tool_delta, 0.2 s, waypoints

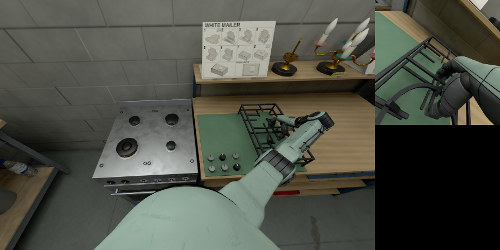R 547 666 502, 0 100 -1, -5 1 100, 79, tips 20 6 149, 32 105 150, 8 105 150, -13 49 75. Base. Head -1 50. Camera 1641, 0 77 64, 100 0 0

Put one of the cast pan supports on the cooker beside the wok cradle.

R499500478499500500485t503547492i497477498m500475495r500500498 B500500500
